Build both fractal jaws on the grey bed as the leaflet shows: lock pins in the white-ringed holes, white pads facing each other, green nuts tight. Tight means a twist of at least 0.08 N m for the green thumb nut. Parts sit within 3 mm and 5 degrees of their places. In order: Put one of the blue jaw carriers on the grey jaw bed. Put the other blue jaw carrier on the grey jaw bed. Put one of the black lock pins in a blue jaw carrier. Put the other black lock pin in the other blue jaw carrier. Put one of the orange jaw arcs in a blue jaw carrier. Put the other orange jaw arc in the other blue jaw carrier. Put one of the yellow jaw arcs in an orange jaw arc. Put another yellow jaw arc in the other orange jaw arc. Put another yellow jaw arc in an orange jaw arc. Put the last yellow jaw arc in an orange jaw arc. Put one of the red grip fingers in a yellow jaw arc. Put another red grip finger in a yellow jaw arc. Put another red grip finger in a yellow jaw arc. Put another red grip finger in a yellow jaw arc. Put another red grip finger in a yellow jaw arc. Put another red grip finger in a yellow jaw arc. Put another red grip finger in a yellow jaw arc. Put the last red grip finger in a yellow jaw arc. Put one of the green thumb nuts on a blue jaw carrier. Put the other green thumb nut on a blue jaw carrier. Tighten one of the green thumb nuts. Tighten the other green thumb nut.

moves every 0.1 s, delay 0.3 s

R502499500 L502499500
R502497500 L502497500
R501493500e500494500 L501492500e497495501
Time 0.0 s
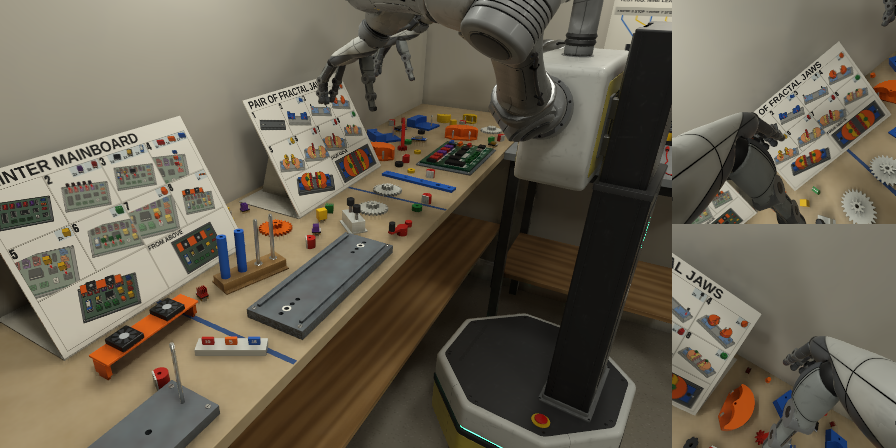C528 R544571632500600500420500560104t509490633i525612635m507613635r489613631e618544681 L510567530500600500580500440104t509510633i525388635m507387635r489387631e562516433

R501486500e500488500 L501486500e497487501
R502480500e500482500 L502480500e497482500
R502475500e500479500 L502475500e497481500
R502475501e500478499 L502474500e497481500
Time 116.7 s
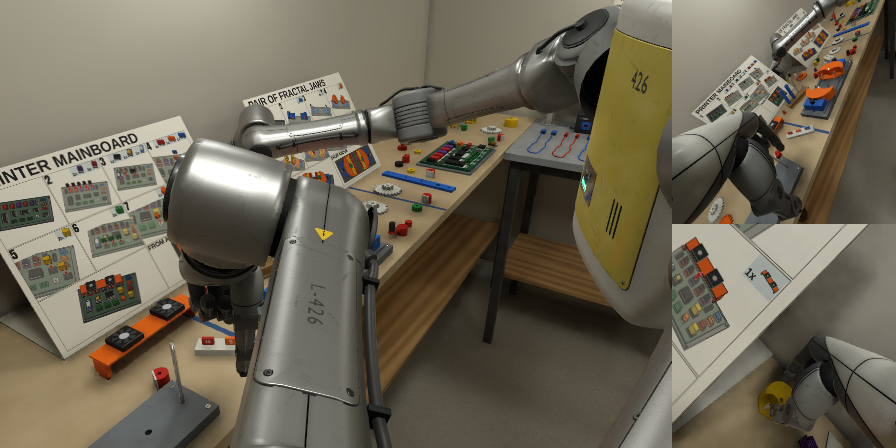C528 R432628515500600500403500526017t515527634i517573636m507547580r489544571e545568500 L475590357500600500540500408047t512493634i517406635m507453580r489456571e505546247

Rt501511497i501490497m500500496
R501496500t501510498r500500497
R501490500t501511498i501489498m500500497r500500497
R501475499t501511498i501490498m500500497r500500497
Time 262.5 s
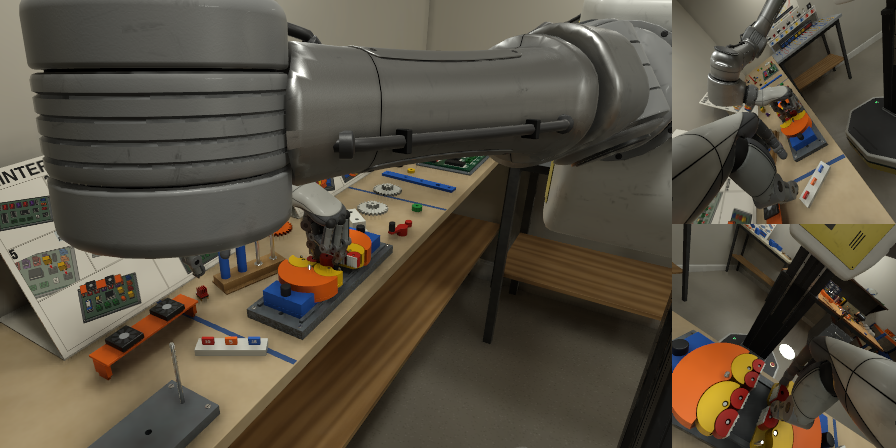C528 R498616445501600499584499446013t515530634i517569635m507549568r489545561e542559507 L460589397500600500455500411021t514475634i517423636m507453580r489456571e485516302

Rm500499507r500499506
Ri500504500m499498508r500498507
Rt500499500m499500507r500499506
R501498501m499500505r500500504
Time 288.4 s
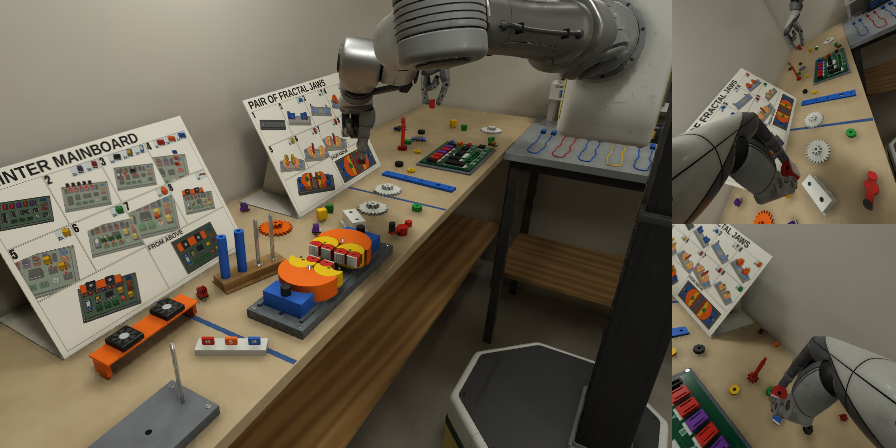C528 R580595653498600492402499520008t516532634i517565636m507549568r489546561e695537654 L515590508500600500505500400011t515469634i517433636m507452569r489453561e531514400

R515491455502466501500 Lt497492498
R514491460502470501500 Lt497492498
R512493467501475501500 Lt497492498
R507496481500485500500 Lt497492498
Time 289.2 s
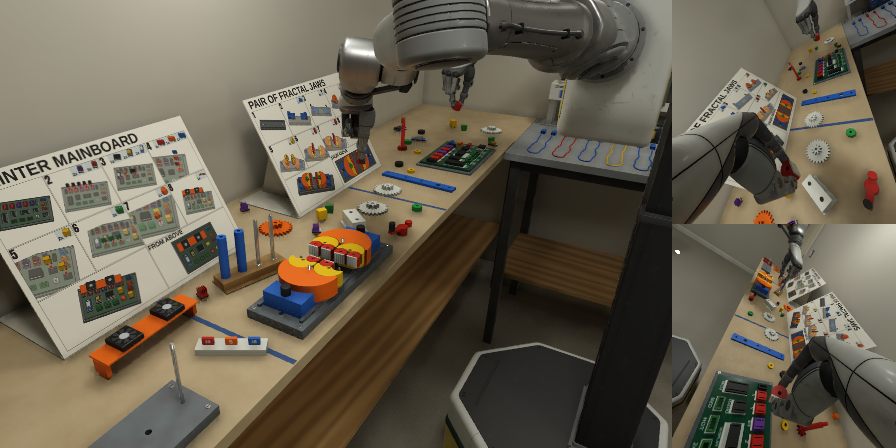C528 R591589621500600501420500440008t516532634i517565636m507549568r489546561e696528654 L515590508500600500505500400011t515469634i517433636m507452569r489453561e531515400

Lt497492498 B499504500
Lt497492498 B496512500
Lt497492498 B494522501
Lt497492498 B491530501
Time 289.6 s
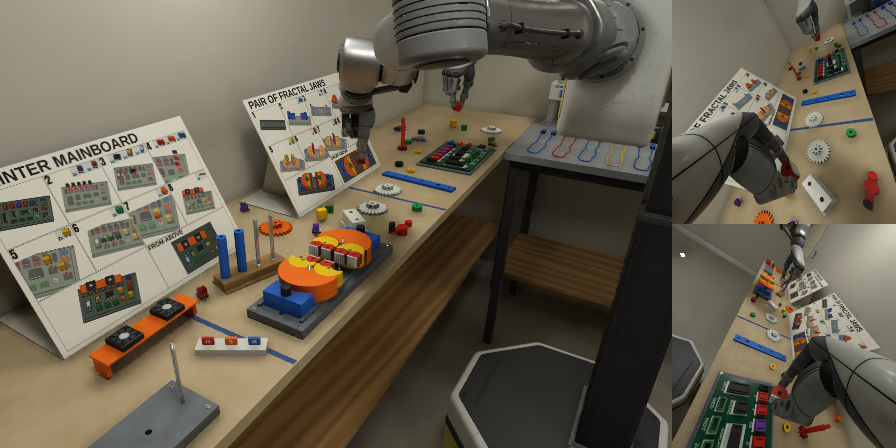C528 R591590621500600500420500439008t516532634i517565636m507549568r489546561e695528654 L515590508500600500505500400011t515469634i517433636m507452569r489453561e531515400

Lt497492498 B489538501
Lt497492498 B487546501
Lt497492498 B485553501
Lt497492498 B483558501
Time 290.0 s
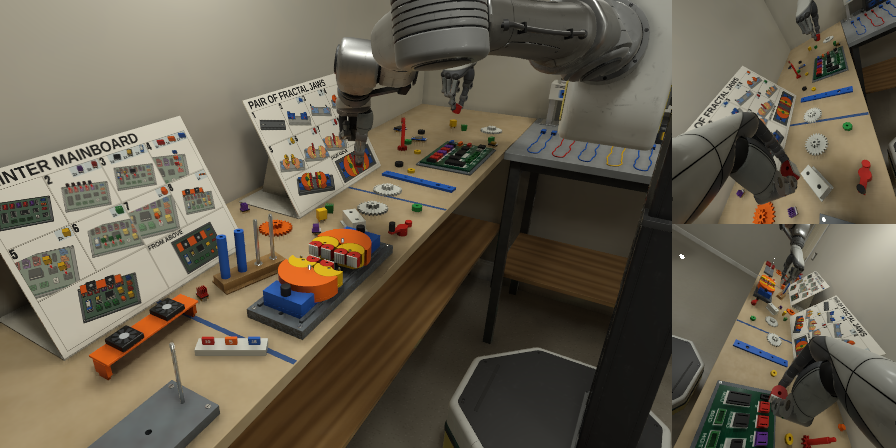C528 R589590613500600499421500439008t516532634i517565636m507549568r489546561e693528647 L513589501500600500505500400011t515469634i517433636m507452569r489453561e529514391

Lt497492498 B481562502
Lt497492498 B481566502
Lt497492498 B480568502
R500499499 Lt497492498 B480570502
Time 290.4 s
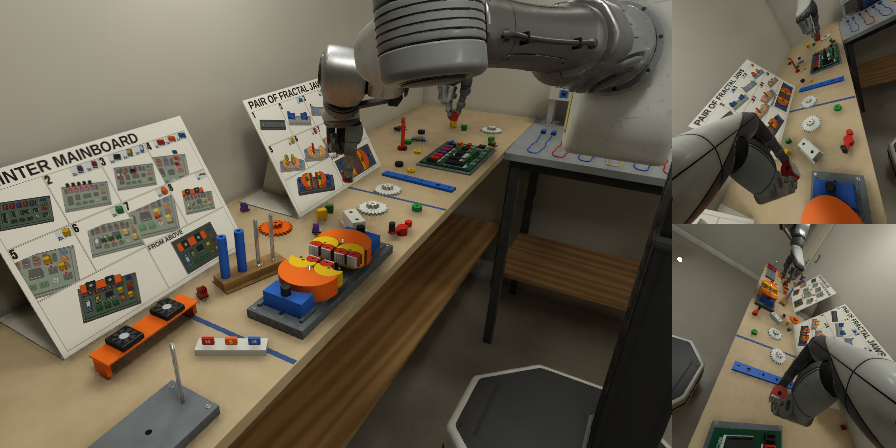C528 R582590591500600500421500439008t516532634i517565636m507549568r489546561e686528625 L507590479500600500505500400011t515469634i517433636m507452569r489453561e523514370

Lt497492498 B480570502
Lt497492498 B480568501
Lt497492498 B481565502
Lt497492498 B482561502
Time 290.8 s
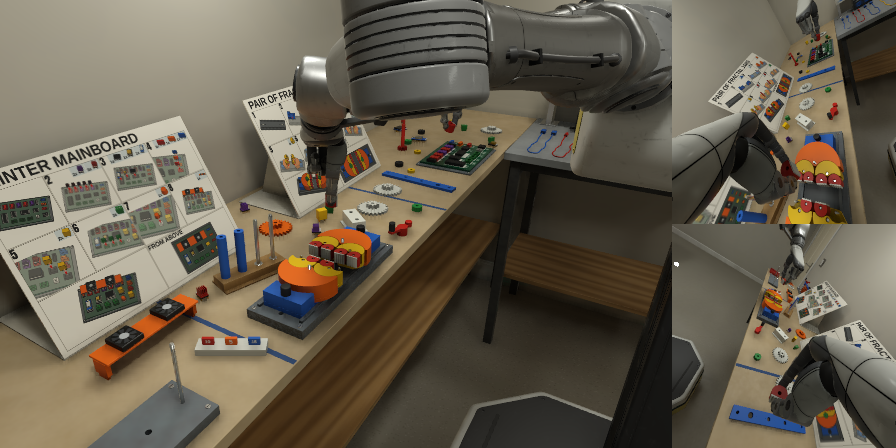C528 R573590563500600500421500439008t516532634i517565636m507549568r489546561e677528597 L499590450500600500506500400011t515469634i517433636m507452569r489453561e516515341

Lt497492498 B483556502
Lt497492498 B485551501
Lt497492498 B487544501
Lt497492498 B490536501
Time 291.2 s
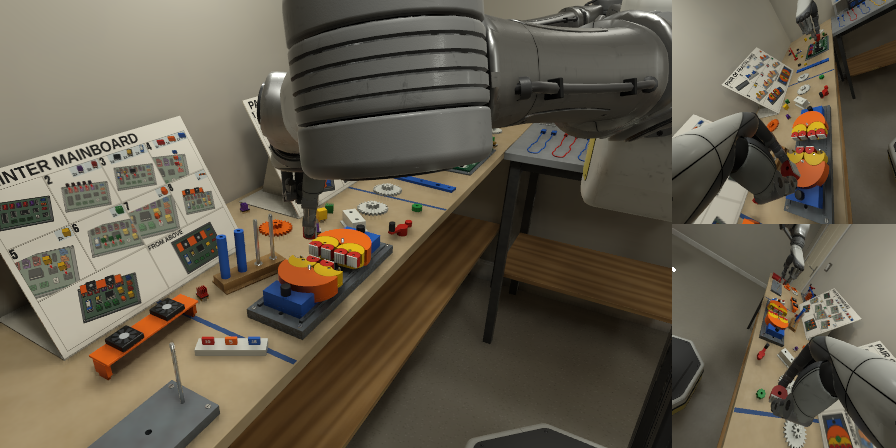C528 R565589534500600500421500438008t516532634i517565636m507549568r489546561e668528570 L491590421500600500506500400011t515469634i517433636m507452569r489453561e508514313

Lt497492498 B492528501
Lt497492498 B495519500
Lt497492498 B497510500
Lt497492498
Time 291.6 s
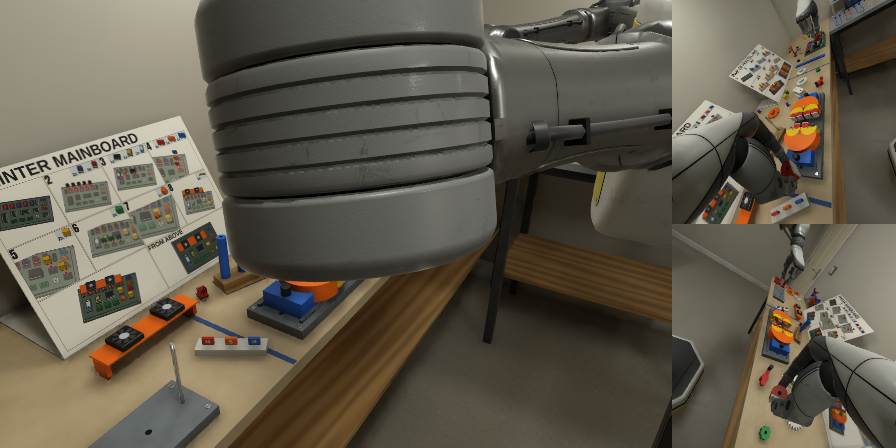C528 R559589515500600500422500438008t516532634i517565636m507549568r489546561e662528551 L485590401500600500507500400011t515469634i517433636m507452569r489453561e503515294

Lt497492498
Lt497492498
Lt497492498
Lt497492498
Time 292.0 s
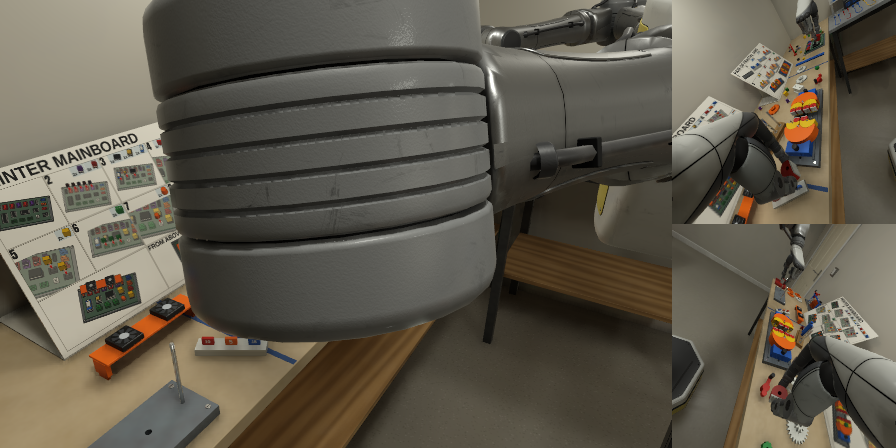C528 R558589510500600500422500438008t516532634i517565636m507549568r489546561e661528546 L484590396500600500507500400011t515469634i517433636m507452569r489453561e502515288

Lt497492498
Lt497492498
Lt497492498
Lt497492498
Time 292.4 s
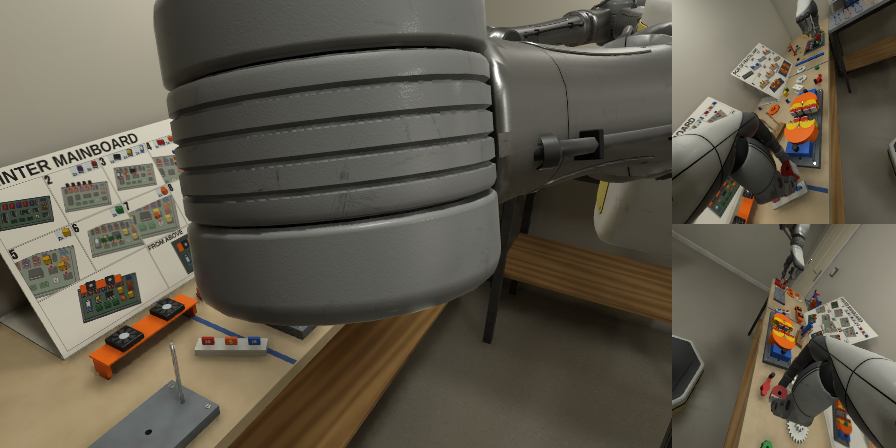C528 R558589510500600500422500438008t516532634i517565636m507549568r489546561e661528546 L484590397500600500507500400011t515469634i517433636m507452569r489453561e502515288

Lt497492498
L501501503500498500500t497492498
L501505520500490500500t497492498
L502510538500482500500t497492498
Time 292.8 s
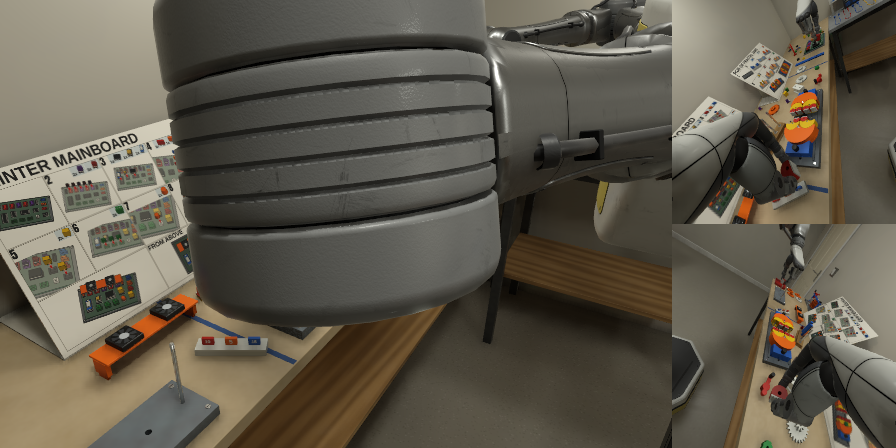C528 R558590510500600500422500438008t516532634i517565636m507549568r489546561e661528546 L484590397500600500507500400011t515469634i517433636m507452569r489453561e502515288

L502514550500477500500t497492498
L501515554501474501500t497492498
L501514555502473501500t497492498
L502514555502473501500t497492498
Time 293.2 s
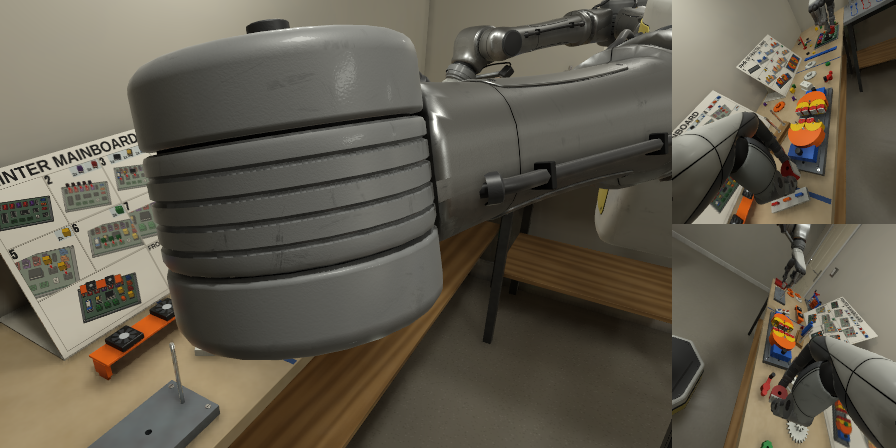C528 R558589510500600500422500438008t516532634i517565636m507549568r489546561e661528546 L484592404500600499519499402011t515469634i517433636m507452569r489453561e496523294

L503514555501473501500t497492498
L503515554500474502500t497492498
L502516548500477502500t497492498e495534570
L502517540500481501500t497492498e500526558
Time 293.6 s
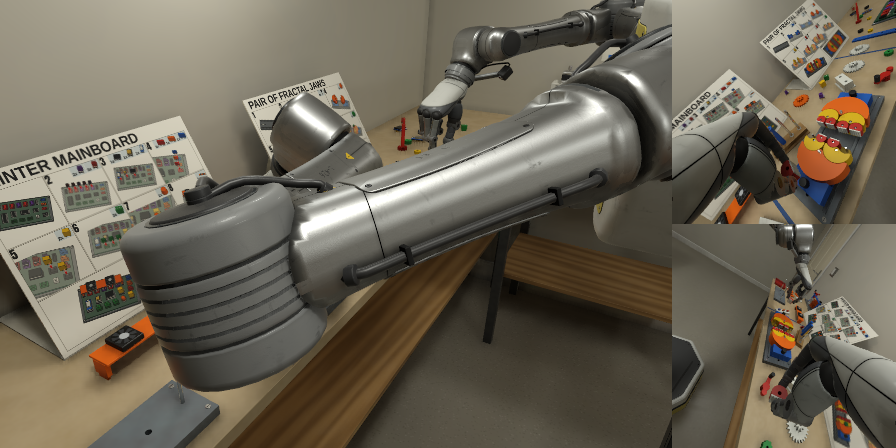C528 R558590510500600500422500438008t516532634i517565636m507549568r489546561e661528546 L484598427501600501554500416011t515469634i517433636m507452569r489453561e485547316

L501516527500486501500t497492498e503520540
L501515515500491501500t497492498e505516525
L500513506t497492498e504511511
L500511501501498501500t497492498e503507504
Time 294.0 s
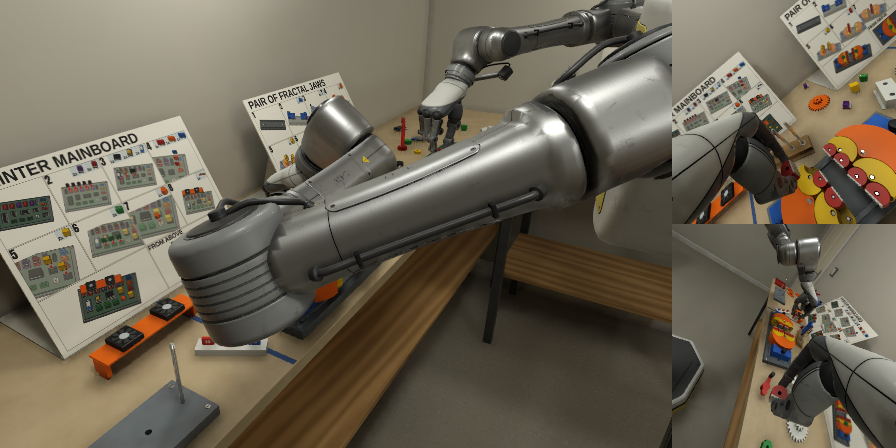C528 R558590511500600500422500438008t516532634i517565636m507549568r489546561e661528546 L485605448501600501578500438011t515469634i517433636m507452569r489453561e482561344

L501507500t497492498e502505501
L501504499t497492498
L500503499t497492498
L500502499t497492498
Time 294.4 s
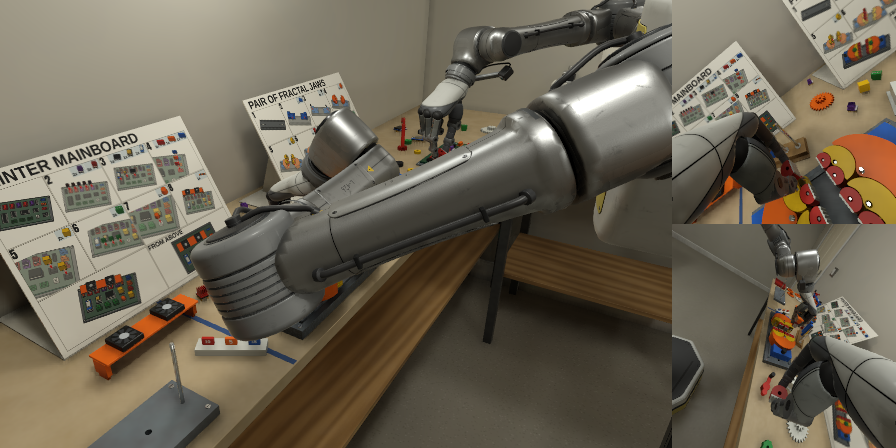C528 R558590510500600500422500438008t516532634i517565636m507549568r489546561e661528546 L485611452500600501583501445011t515469634i517433636m507452569r489453561e484566350

Lt497492498
Lt497492498
Lt497492498
Lt497492498
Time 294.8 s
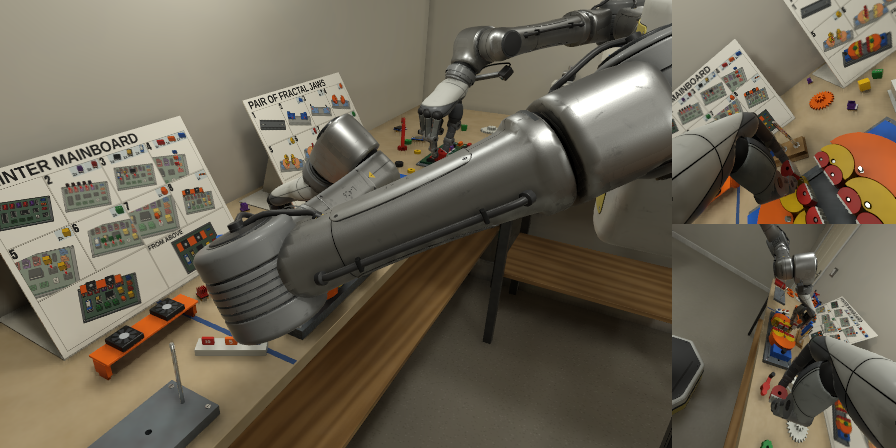C528 R558590511500600500422500438008t516532634i517565636m507549568r489546561e661528546 L485612452499600501583501445011t515469634i517433636m507452569r489453561e484567350

Lt497492498
Lt497492498
L499500498t497492498
Lt497492498
Lt497492498
Lt497492498
Lt497492498
Lt497492498
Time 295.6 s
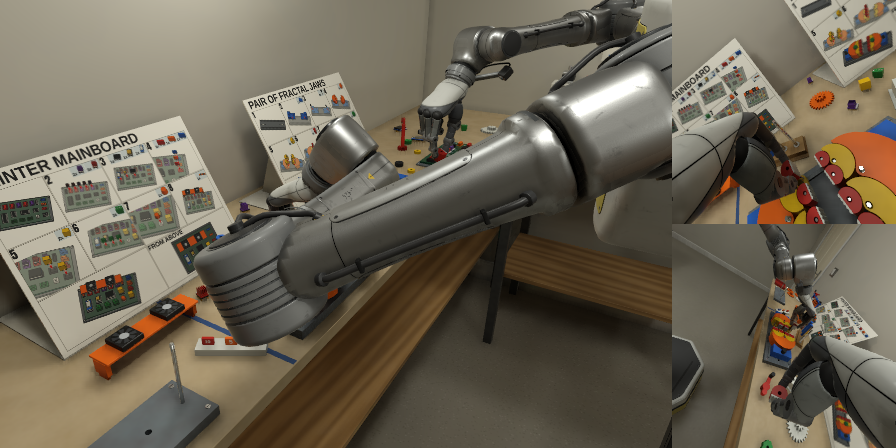C528 R558590510500600500422500438008t516532634i517565636m507549568r489546561e661528546 L485613452499600501583501445011t515469634i517433636m507452569r489453561e484567350

L501499498t497492498
L502500498500501500500t497492498
L503501498t497492498
L502502498t497492498
Lt497492498
Lt497492498
Lt497492498
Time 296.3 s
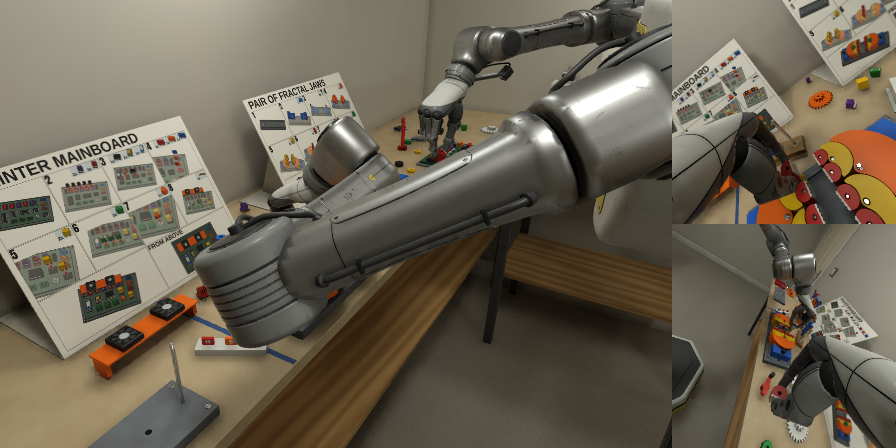C528 R558590510500600500422500438008t516532634i517565636m507549568r489546561e661528546 L485613452499600501583501444011t515469634i517433636m507452569r489453561e485568350

Lt497492498
Lt497492498
L500500499t497492498
L500500500500501501500t497492498
L500501500t497492498
L501503499t497492498
L501504498t497492498
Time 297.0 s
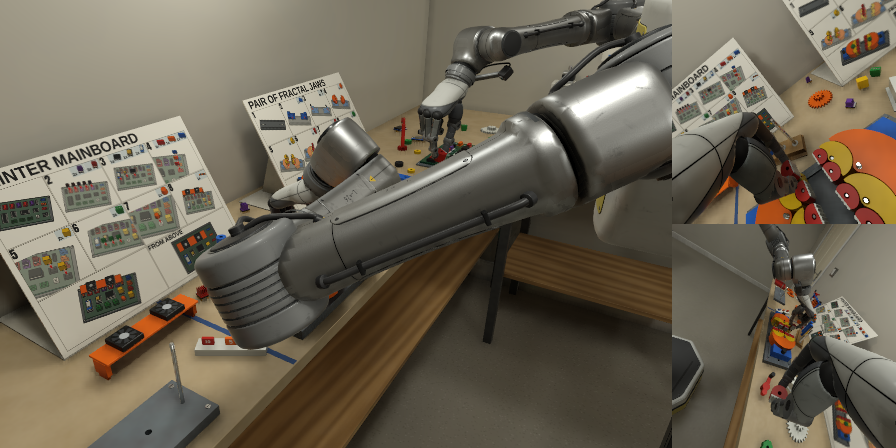C528 R558590510500600500422500438008t516532634i517565636m507549568r489546561e661528546 L485614452499600501583501444011t515469634i517433636m507452569r489453561e485568350

L500504498t497492498
L500503499t497492498
Lt497492498
Lt497492498
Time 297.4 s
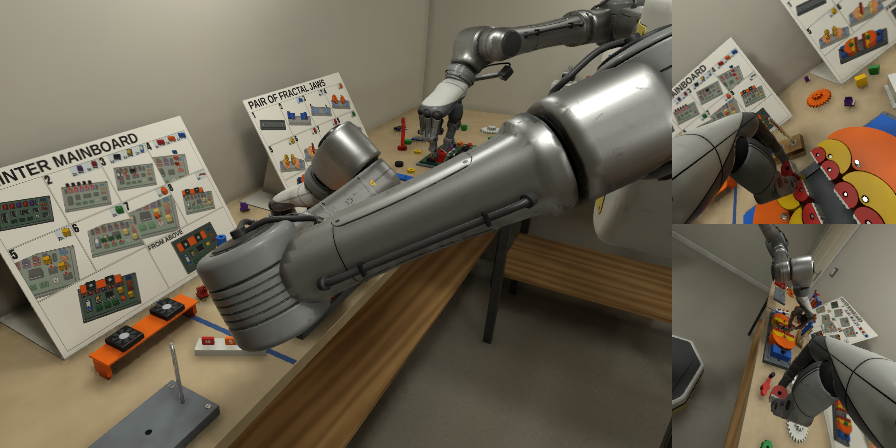C528 R558590510500600500422500438008t516532634i517565636m507549568r489546561e661528546 L485615452499600501582502444011t515469634i517433636m507452569r489453561e485569350

Lt497492498
Lt497492498
Lt497492498
Lt497492498
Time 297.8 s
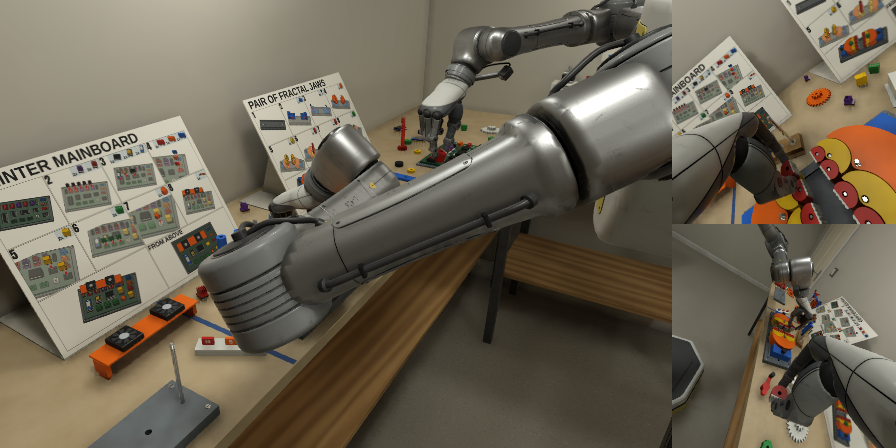C528 R558590510500600500422500438008t516532634i517565636m507549568r489546561e661528546 L485616452499600501582502443011t515469634i517433636m507452569r489453561e485569350

L501498499t497492498
Lt497492498
Lt497494498i501507498
Lt499498499i500503499
Lt500501500i500499500
hold
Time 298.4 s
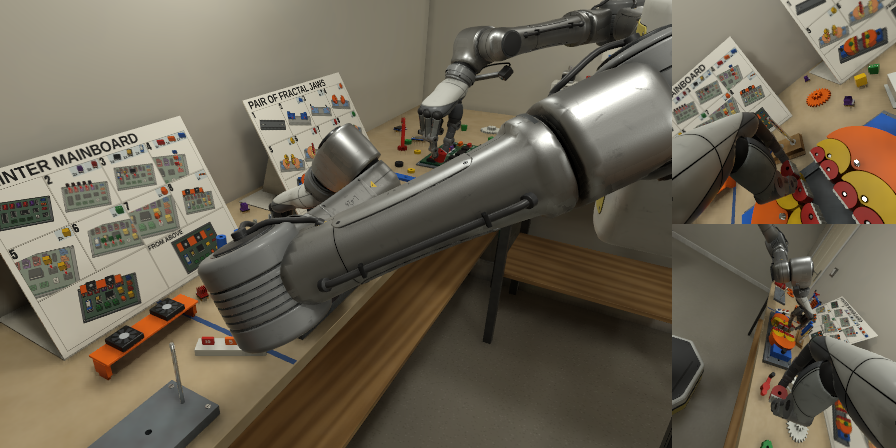C528 R558590510500600500422500438008t516532634i517565636m507549568r489546561e661528546 L485616452499600501582502443011t515469634i517433636m507452569r489453561e485569350

Li500499500
Lt500501500i500499500
Lt500502500i500497500
Lt499506500i500492500m500500502r500501503
Lt499505500m500501505r500502506
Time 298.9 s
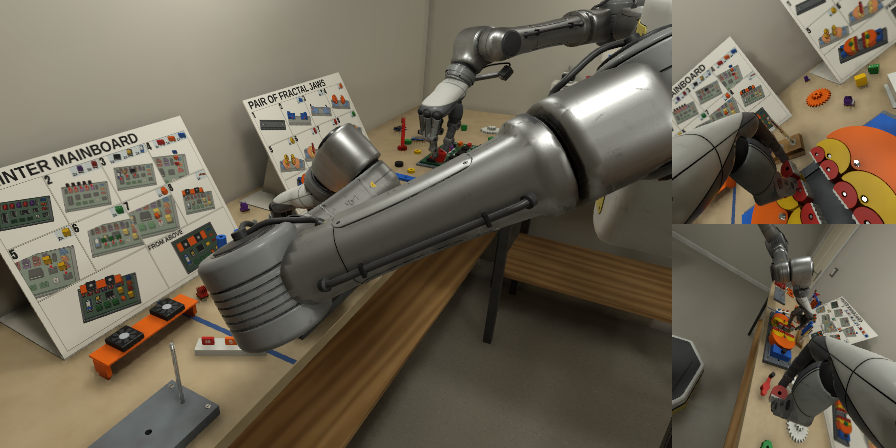C528 R558590510500600500422500438008t516532634i517565636m507549568r489546561e661528546 L485616452499600501582502443013t515471634i517431636m507452569r489453561e485569350

Lt500502500i500496500m500500506r500503507
Lm500500507r500501506
Lm500500506r500501504
R499499497 Lm500501504r500500503
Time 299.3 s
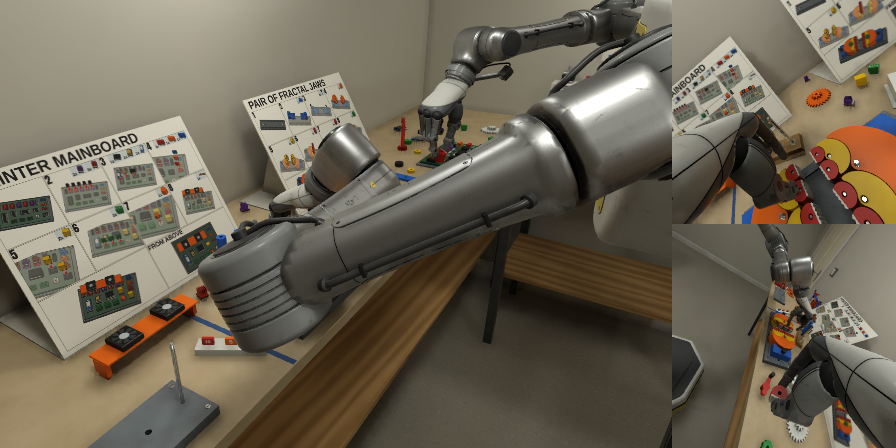C528 R558590510500600500422500438008t516532634i517565636m507549568r489546561e661528546 L485616452499600501582502443022t514476634i517424636m507453573r489455565e485569350

R488502484499498499500 Lm500500502
R475506468497496498500
R466509457496495497500 L500498499
R463510453496494496500 L500496499
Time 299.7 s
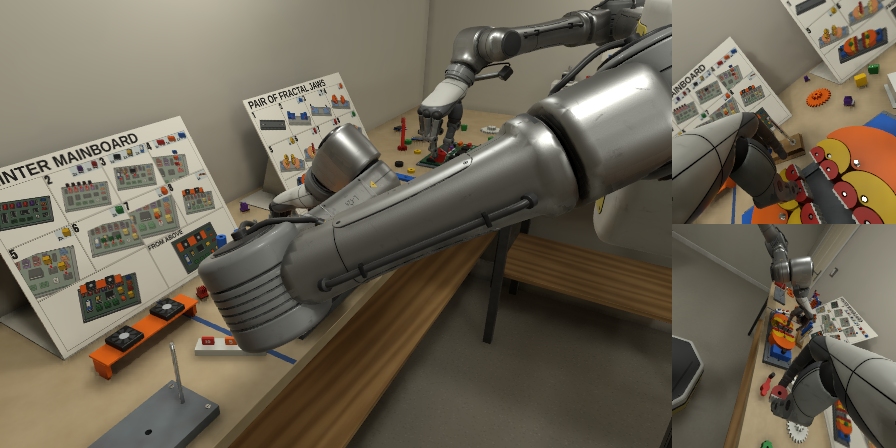C528 R557590510500600500422500438008t516532634i517565636m507549568r489546561e661528546 L485616452498600501582502443021t514475634i517423636m507453579r489457571e485569350

R462509452496494496500 L500489498
R463509452495494497500 L501483497
R463509453495495497500 L500475494501501500500
R463509453496495497500 L498470489500503499500e492480489
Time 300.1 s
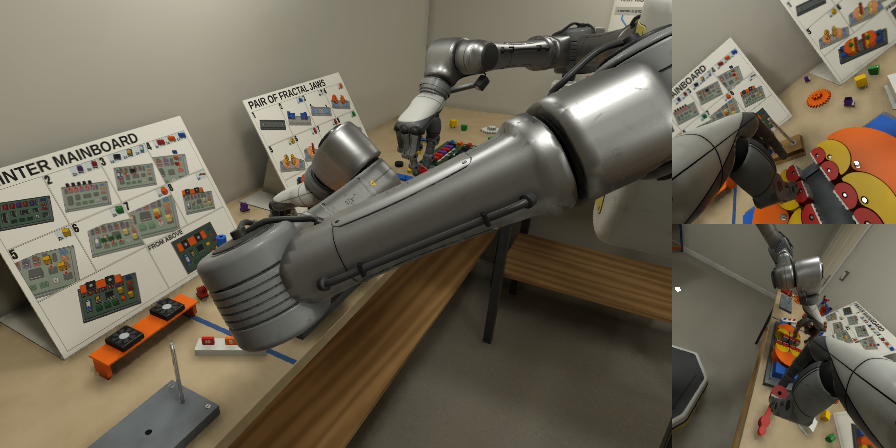C528 R543594492506600494427500432008t516532634i517565636m507549568r489546561e641543548 L485615452499600501582502444021t514475634i517423636m507453580r489456571e485569350

R463509453496494497500 L494471475500506499500e492474472
R462509453496494497500 L491476461500508500500e496474455
R462509452496495497500 L490481453500510500500e501473444
R463509452496495497500 L489484450499511499500
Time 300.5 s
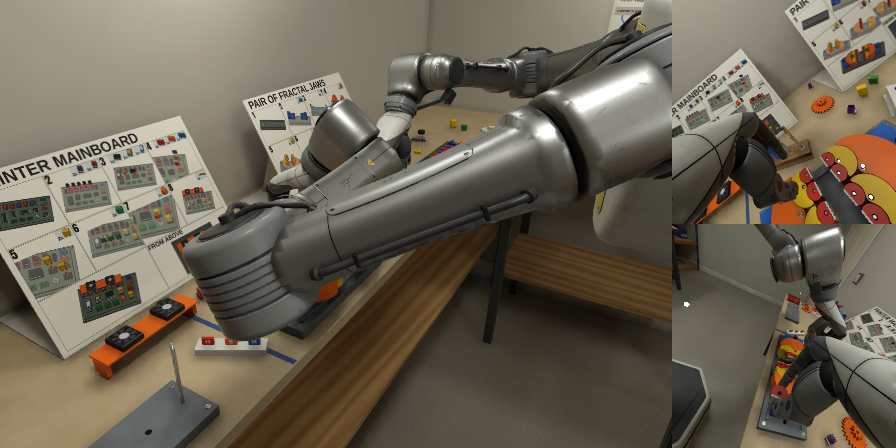C528 R528598473513598488433500426008t516532634i517565636m507549568r489546561e615556544 L485604449499600501581502441021t514475634i517423636m507453580r489456571e483564348

R465511455497495497500 L489485450499512499500
R468512460497495497500 L489485451499512500500
R476513470497496498500 L490486451499511500500
R484514481498498499500 L490486452499511499500
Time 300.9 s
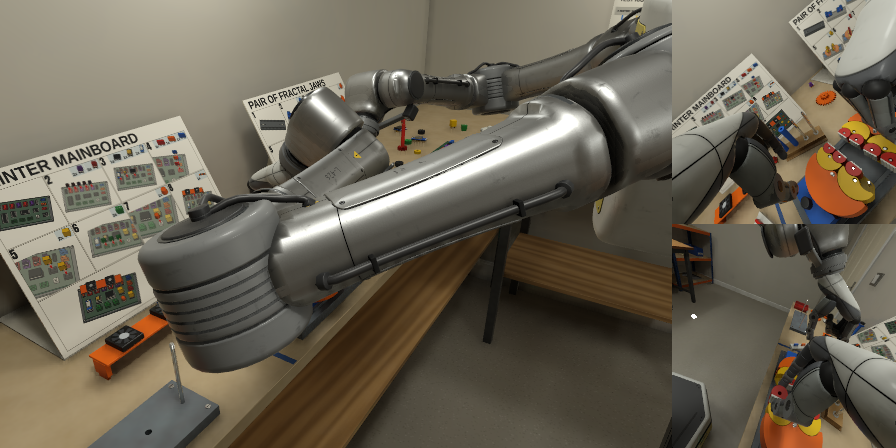C528 R514602455519597484439499421008t516532634i517565636m507549568r489546561e591562532 L480598432499600501573501432021t514475634i517423636m507453580r489456571e483552326

R493514491 L492487460500509499500
R498512497499500501500 L494490471500507499500
R500509500 L497494484
R500506501
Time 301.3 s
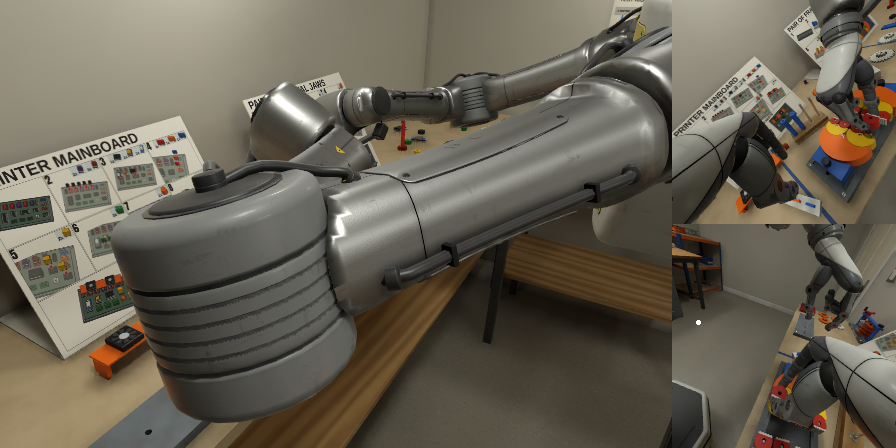C528 R502608441525595482444500417008t516532634i517565636m507549568r489546561e576566520 L475591410499600500559500419021t514475634i517423636m507453580r489456571e491537302

R501504501
R501502500
R501501500
hold
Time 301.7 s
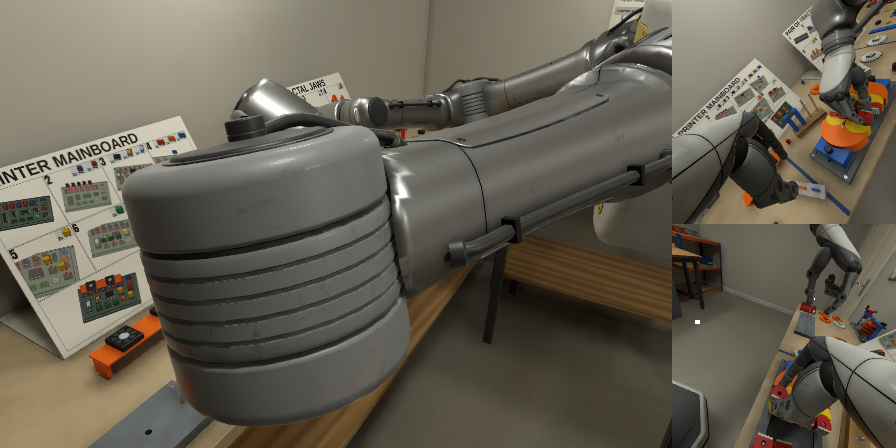C528 R502612440525595482444499417008t516532634i517565636m507549568r489546561e576568519 L474590404500600500556500417021t514475634i517423636m507453580r489456571e496529294

hold
hold
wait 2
L502499501
L502499502
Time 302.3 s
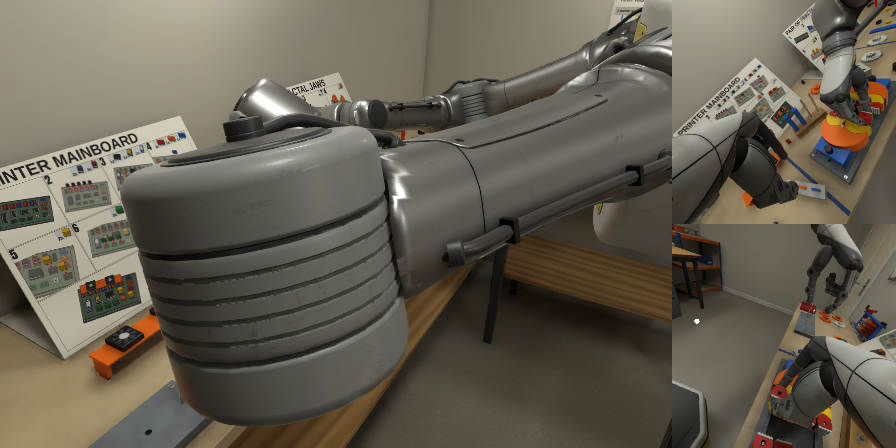C528 R502613440525595482444499417008t516532634i517565636m507549568r489546561e576569518 L474590404500600500556500417021t514475634i517423636m507453580r489456571e496529294

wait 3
R502500501 L502499500
R502502502500501499500
R502502502
R501502501
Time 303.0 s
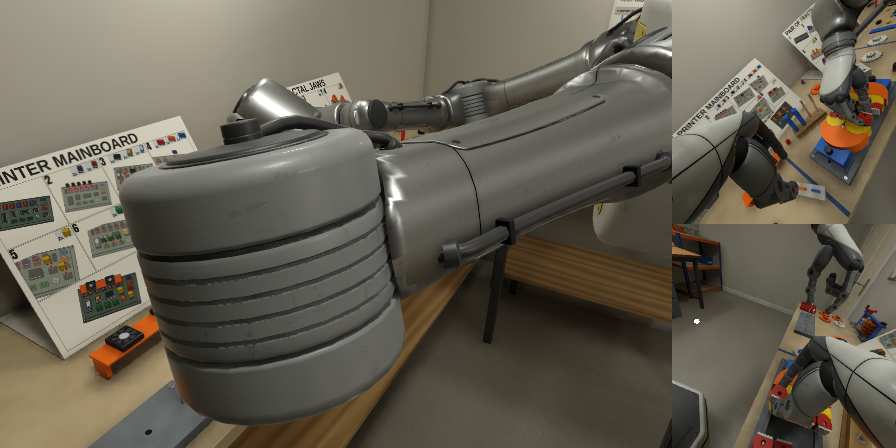C528 R502613440525595482444499417008t516532634i517565636m507549568r489546561e576569518 L474590404500600500556500417021t514475634i517423636m507453580r489456571e496529294

hold
hold
hold
hold
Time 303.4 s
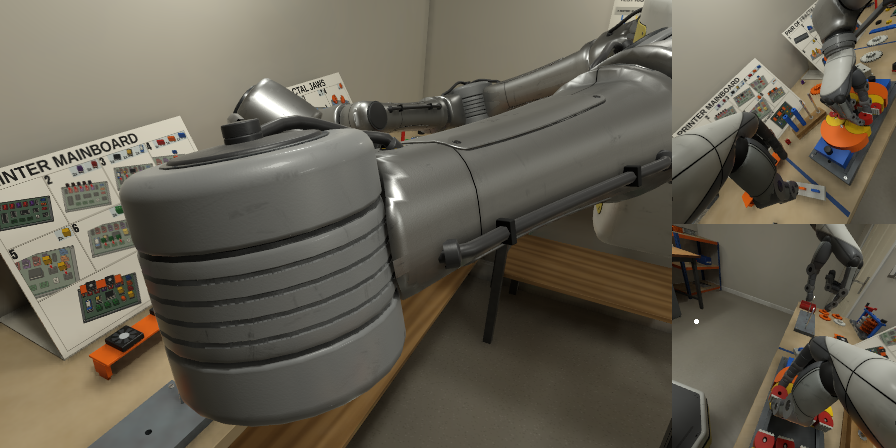C528 R502614441525595481443499418008t516532634i517565636m507549568r489546561e576569518 L474590404500600500556500417021t514475634i517423636m507453580r489456571e496529294

R501500500
R501502500
R501504500
R501504500
R501504500
hold
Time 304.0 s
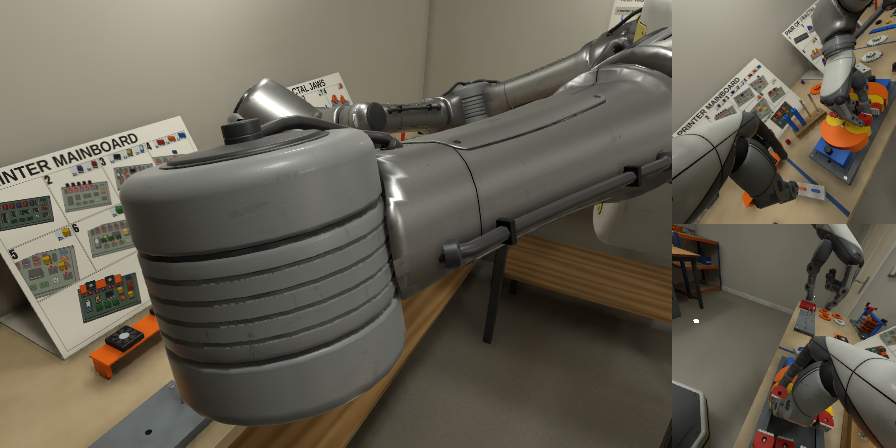C528 R502615441525595481443499418008t516532634i517565636m507549568r489546561e576569518 L474590404500600500556500417021t514475634i517423636m507453580r489456571e496529294

hold
hold
R502500501500499500500 L505499498500510500500
R502501501500498500500 L509499495500520500500
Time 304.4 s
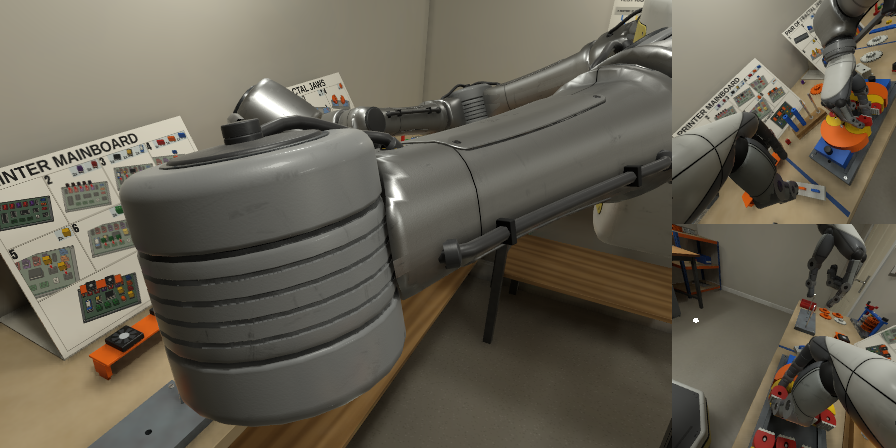C528 R502616441525595481443499418008t516532634i517565636m507549568r489546561e576570518 L474590404500600500556500417021t514475634i517423636m507453580r489456571e496529294

L511499494500525500500
Rt501507498i501494498 L511499494500525500500
Rt500502500i500498500 L511498495500524500500
Rt500499500i500501500 L510498495500522500500
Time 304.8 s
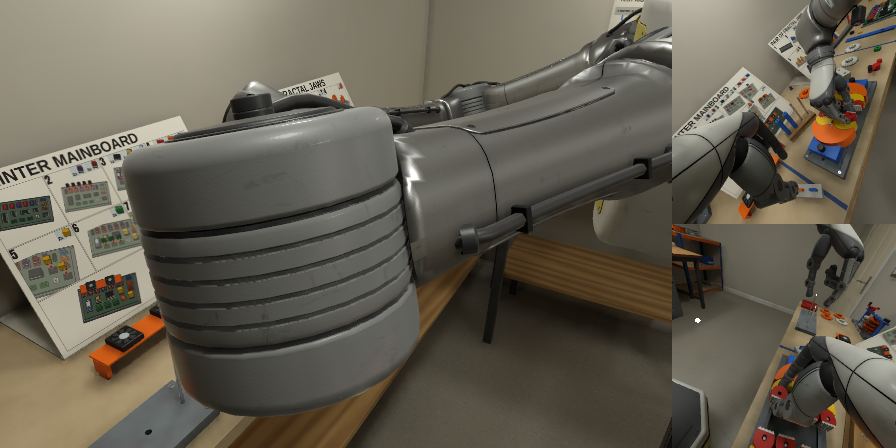C528 R502616441525595482444499417008t516532634i517565636m507549568r489546561e576570518 L476590403500600500540500408021t514475634i517423636m507453580r489456571e497526293

L507499497500514500500
R502501500i500502500 Le499495501
Rt500499500
R502500500t499497500i499504500
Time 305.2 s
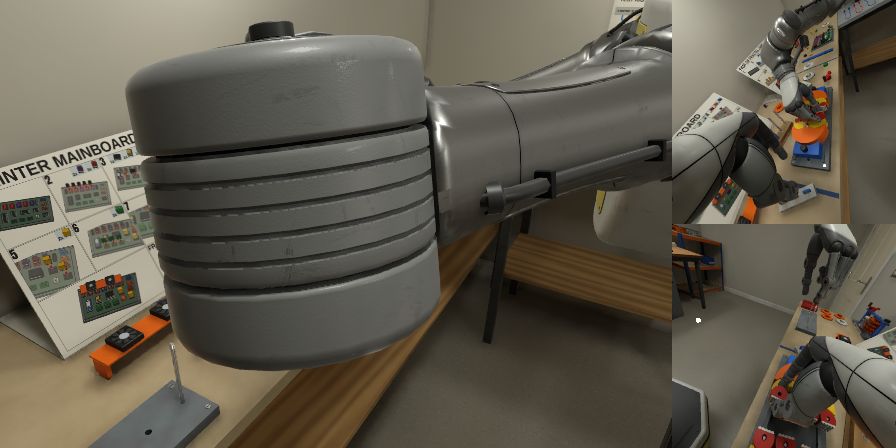C528 R502616441525595482444499417010t515531635i517565636m507549568r489546561e576570518 L479590401500600500511500401021t514475634i517423636m507453580r489456571e499520291

R502498500t499494499i499511500m500499503r500499503
R502496500i499512500m500498505r500499506
R501489500t500499500m500497505r500499506e497492501
R502482501i500501500m500500506r500499506e497488504
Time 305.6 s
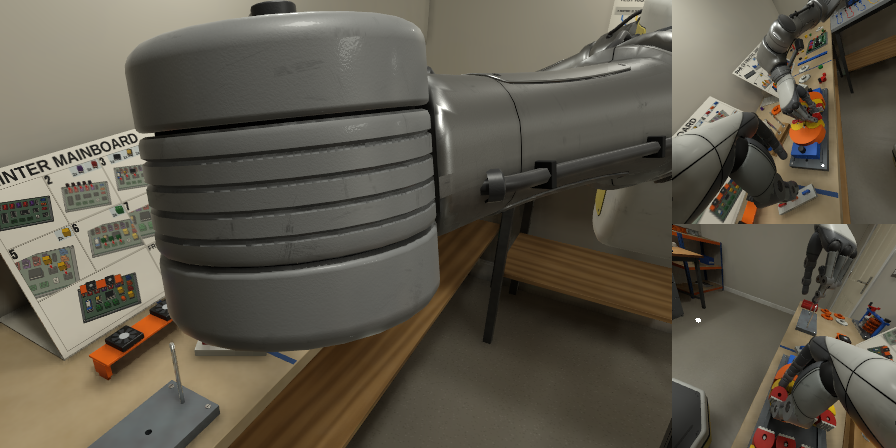C528 R502616441526595482444499417013t515528635i517567635m507549568r489546561e576570518 L480590401500600500506500400021t514475634i517423636m507453580r489456571e499518291

R505474506500501501500t500502500i500498500m500501506r500499505
R510470513500503501500i500497500m500500503
R518473526501505502500m500500502
R527481537503508503500m500500502
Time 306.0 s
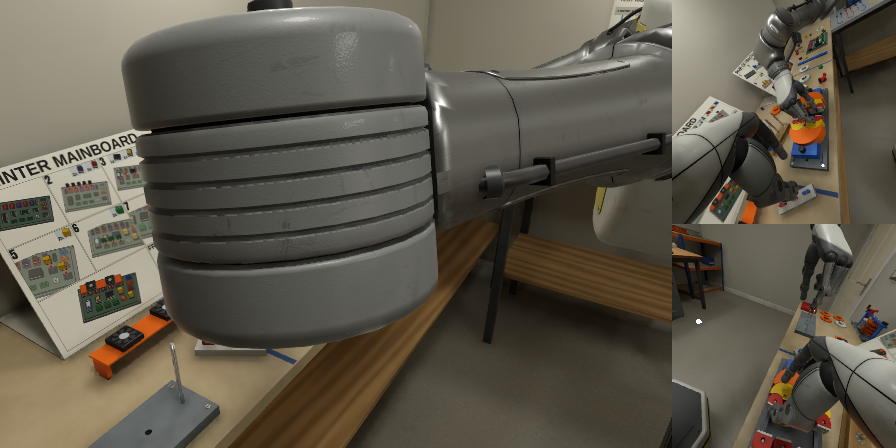C528 R502611441525595482444499417020t514526634i516577635m507546576r489544569e575567519 L480590400500600500506500400021t514475634i517423636m507453580r489456571e499518291

R532487544504510504500
R533490545504510504500
R532491545503510504500
R531491545504510503500
